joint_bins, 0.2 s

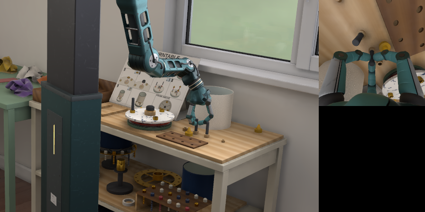R joints -18 13 72 -38 -69 -108, 477 61 835, 0 0 -100, -70 71 0, 9, tips 0 -12 137, 11 6 137, -12 7 137. Torso joints 818. Base. Camera -869 -1530 1449, 57 78 -25, 82 -57 6

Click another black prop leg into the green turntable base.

128 128 129 128 127 128 0 128 137 121 117 122 117 139 121 117 128 128 128 128
